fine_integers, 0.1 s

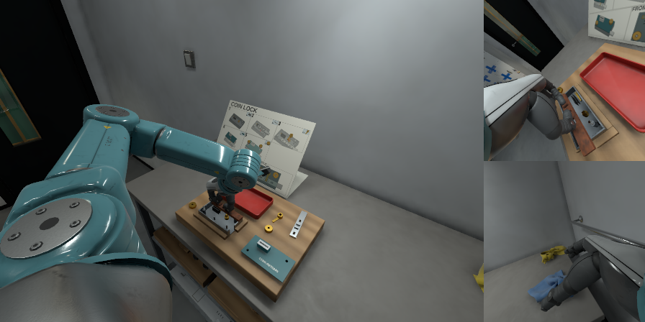R 425 -269 227, 36 77 -53, 92 -38 7, 96, tips 15 -12 123, 21 106 124, 4 106 125. L 334 475 104, 0 -2 -100, 23 -97 2, 6, tips 18 -31 107, 18 -61 108, 7 -44 63. Base. Head 55 34. Camera 124 72 570, 48 68 -55, 82 -58 0
42457,-26943,22675,-19592,-13598,-11440,9600,1502,-1200,12308,2122,10562,12426,404,10632,12533,33433,47458,10392,31025,3671,29,646,1776,-3115,10693,1792,-6121,10779,659,-4402,6333,0,0,0,9533,5881

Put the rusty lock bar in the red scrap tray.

42495,-26933,22645,-19595,-13595,-11431,9600,1500,-1198,12309,2123,10560,12426,403,10630,12534,37068,49213,10710,30884,3714,78,0,1850,-4403,10088,2007,-4967,10188,657,-4404,6323,0,1,0,9516,5882
